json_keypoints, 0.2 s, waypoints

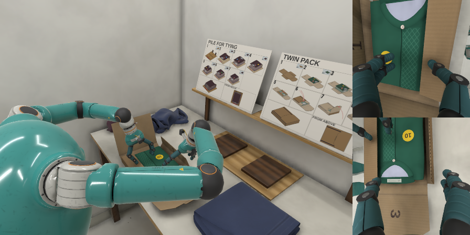R 526 -134 100, -4 48 -88, 97 -19 -15, 126, tips 0 -74 146, 12 73 147, -12 73 147. L 454 34 66, 19 -29 -94, -95 20 -25, 69, tips 0 44 144, 12 -43 145, -12 -42 145. Base. Camera -79 -715 757, 63 62 -47, 70 -72 -1
{"right": {"points": [529.9, -191.8, 204.8, 454.6, -120.1, 110.3, 596.4, -148.2, 89.0], "thumb": [0.0, -74.2, 145.7], "index": [11.5, 73.0, 146.8], "middle": [-11.5, 73.0, 146.9]}, "left": {"points": [431.4, 69.1, 178.5, 411.5, 42.9, 54.7, 496.1, 24.7, 77.3], "thumb": [0.0, 43.9, 144.4], "index": [11.5, -42.7, 145.3], "middle": [-11.5, -42.5, 145.2]}, "base": [0.0, 0.0, 0.000]}

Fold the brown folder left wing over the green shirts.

{"right": {"points": [531.2, -163.3, 202.7, 455.0, -91.4, 109.1, 596.4, -119.6, 86.1], "thumb": [0.0, -73.5, 146.5], "index": [11.5, 73.1, 147.0], "middle": [-11.5, 72.8, 147.0]}, "left": {"points": [431.0, 69.2, 177.3, 411.2, 42.9, 53.4, 496.1, 24.6, 76.3], "thumb": [0.0, 44.9, 144.7], "index": [11.5, -42.7, 145.2], "middle": [-11.5, -41.9, 144.9]}}
